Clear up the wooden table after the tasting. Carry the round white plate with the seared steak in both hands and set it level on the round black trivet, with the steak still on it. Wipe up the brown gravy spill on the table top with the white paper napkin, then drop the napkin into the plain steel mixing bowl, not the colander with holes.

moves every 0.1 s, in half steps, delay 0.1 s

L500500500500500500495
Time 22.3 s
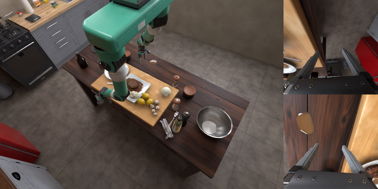C555 R484784550500600500444500417080e499680509 L389783432460588527444500417080e455694387

R504498518506500501500 L504492511505498497500
R511496543518500498496 L512480528517492494487
R520490580534498497500 L523462551530488488500
R526482609548496496497 L535442572543482483490
R531468632561494498500 L545420589554482477500
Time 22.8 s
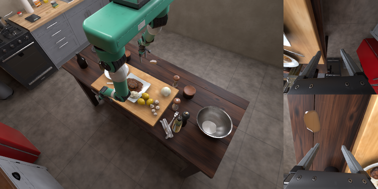C555 R486783557501599511444510417073e499680509 L391779437462586534448511415060e456694386

R534452646567492499497 L555404599562482473491
R532434649571490498500 L560388602565486470500
R528418645573488497497 L565376601567490470492
R521402634575486497500 L570366594567494468500
R517390623575484497497 L572360585565498466493
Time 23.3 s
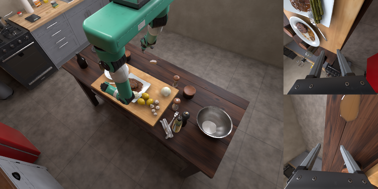C555 R492772586500584554450547427067e504683506 L402759456472572564464553424040e463694381

R512378608573480497500 L574358575561502467500
R505366597573478495496 L572358563557506470495
R498356578575474495500 L569366549552508473500
R486346562575468495496 L561380539544508477500
R475342540574464493500 L551400528537508480500
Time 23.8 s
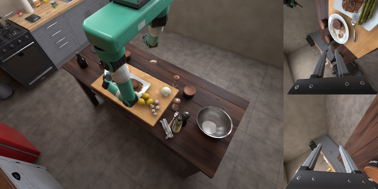C555 R493747607491548587460579453056e508686502 L416731469485546587478584451028e469693375

R467344519570460492497 L540424518527506484500
R458352494565456491500 L527448513518506490500
R450362473563452489496 L515472505511504494497
R441374453558448486500 L507488503505502497497
R435388434556446483496
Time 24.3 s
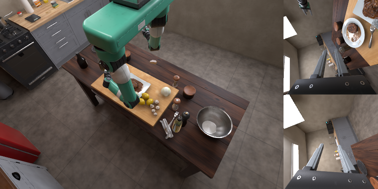C555 R485718609465506594475596484049e512689496 L423719473492534594484593466025e471692373

R434404416551444479500
R430424398547440478496
R433446383542438475500
R435468370535436472496
R443490359530434467500
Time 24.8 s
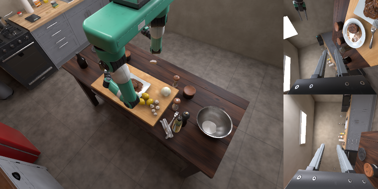C555 R472700591431486571491599510037e514691489 L423719473493533594484593466025e471692373

R451510349523434465496
R464530342517434462500
R475548338510434459497
R491560336501436457500
R508568339497438456497
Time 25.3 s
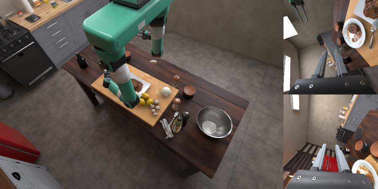C555 R464704561406500533508597523030e516693482 L423719473493533594484593466025e471692373

R521568353491446457500
R527562372488452462500
R528550396487462468500
R526538419489472474500
R520526447492482483500
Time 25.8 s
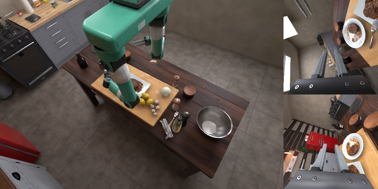C555 R468716534404527501526594523027e516694476 L423719473493533594484593466025e471692373

R512514469
R505506487497494496500
hold
hold
hold
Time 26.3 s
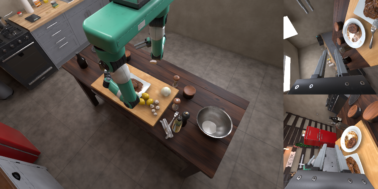C555 R470719529405532494530593522027e516694475 L423719473493533594484593466025e471692373

B501501499
B505506492
B513514479
B523524465
B532532453
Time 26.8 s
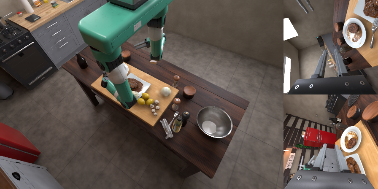C555 R469719528405532497531593521027e514694474 L420719474496533594483593467025e466692372

B539538444
B544542437
B546544433
B546544433
B543541436
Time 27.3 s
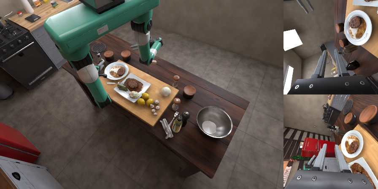C555 R461719526407532519534593514027e495694463 L401719484517533593476593471025e427692374

B539537443
B533532452
B525525463
B515516476
hold
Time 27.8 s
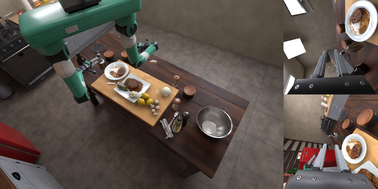C555 R455719525412532535536593507027e475694457 L389719495534533588471593476025e391692383

hold
hold
hold
hold
hold
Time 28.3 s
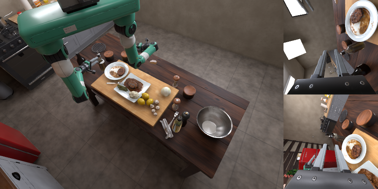C555 R455719525412532536537593507027e474694457 L389719495534533588471593476025e388692384

R500506500e500506500 L500506500e500506500
R500518500e500518500 L500518500e500518500
R500532500e500532500 L500532500e500532500
R500546500e500544500 L500546500e500544500
R500558500e500552500 L500558500e500552500
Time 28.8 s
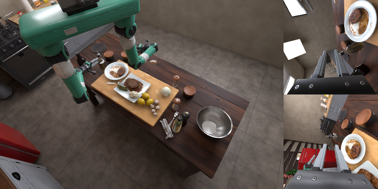C555 R455722525412532536537593507027e474696457 L389722495534533588471593476025e388694384

R500566500e500556500 L500564500e498556501
R500566500e500556500 L500566500e498558501
R500562500e500556500 L500562500e500556500
R500558500e500556500 L500558500e500556500
R500554500e500556500 L500554500e500556500
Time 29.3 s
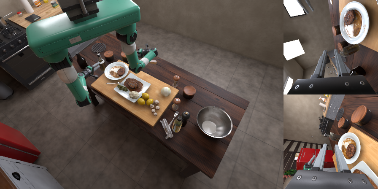C555 R455735525412532536536593507027e474707457 L389735495534533588471593476025e388705385

R500554500e500556500 L500554500e500556500
R500554500e500556500 L500554500e500556500
R500556500e500556500 L500556500e500556500
R500556500e500556500 L500556500e500556500
R500556500e500556500 L500556500e500556500
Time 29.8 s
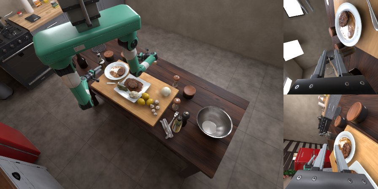C555 R455746525412532536536593507027e474718457 L389746495534533588471593476025e388717385

R500556500e500556500 L500556500e500556500
R500554500e500556500 L500554500e500556500
R500554500e500556500 L500554500e500556500
R500552500e500556500 L500552500e500556500
R500546500e500556500 L500546500e502556499
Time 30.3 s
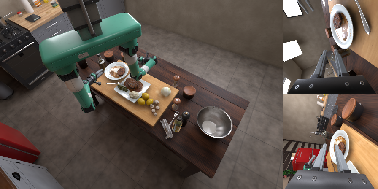C555 R455757525412532536537593507027e474729457 L389757495534533588471593476025e388728385

R500534500e499546498 L500534500e502546499
R500520500 L500520500
hold
hold
hold
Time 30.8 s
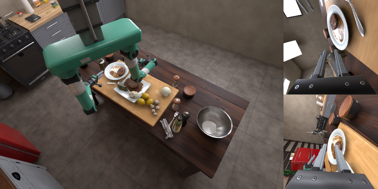C555 R455762525412532536537593507027e474738457 L389762495534533588471593476025e388736384

hold
hold
R499518498 L499520498
R498538497 L499540498
R496562495 L500560497
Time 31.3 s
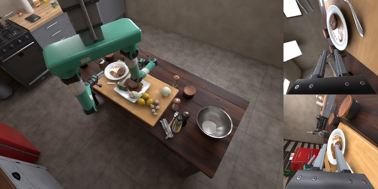C555 R455764525412532536537593507027e474738457 L389764495535533588471593476025e388736384

R494574495 L502572499
R490574497 L501574502
R487568500499500498497 L502568506
R487556503499500498497 L503554510
R488542504 L504542512
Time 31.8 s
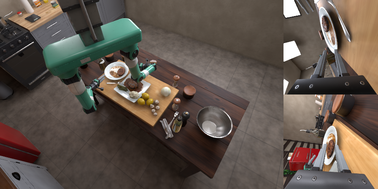C555 R453777525412531535536593507027e474737458 L389777496535533588471593477025e387736387

R491526504 L502528509
hold
R498506501 L501506502
hold
hold
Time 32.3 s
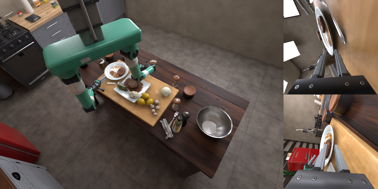C555 R452782525412532535536593507024e475737460 L389782497534533588471593477025e386737390

L500500500
hold
hold
R489504506 L504504509
R479508509502502499500 L509508521501500502500
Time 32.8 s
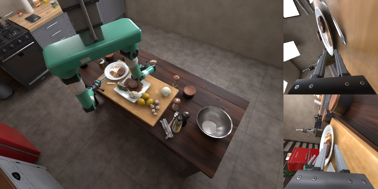C555 R452782525412532535537593507024e475737460 L389782497534533588471593476025e386737390

R470512513 L513512530
R468512514 L513512533
R467512513 L513512530
R467512513 L513512530
R469512512 L509512528
